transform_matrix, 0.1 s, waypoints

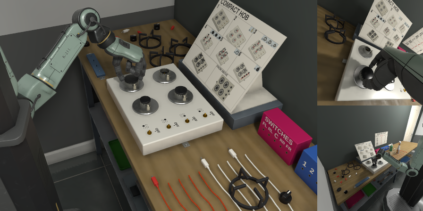R 324 -367 905, 0 -2 -100, -9 -100 2, 29, tips 19 22 149, 20 88 150, 8 54 76, -13 52 68. Base. Camera -621 -313 1559, 76 -12 -64, -15 -99 1
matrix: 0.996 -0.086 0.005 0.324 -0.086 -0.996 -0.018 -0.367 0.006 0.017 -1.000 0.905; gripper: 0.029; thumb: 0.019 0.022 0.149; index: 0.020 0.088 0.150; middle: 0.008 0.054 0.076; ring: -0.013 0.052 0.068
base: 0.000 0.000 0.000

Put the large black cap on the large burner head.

matrix: 0.997 -0.076 0.005 0.324 -0.076 -0.997 -0.018 -0.367 0.006 0.018 -1.000 0.905; gripper: 0.016; thumb: 0.020 0.029 0.148; index: 0.020 0.081 0.149; middle: 0.008 0.053 0.077
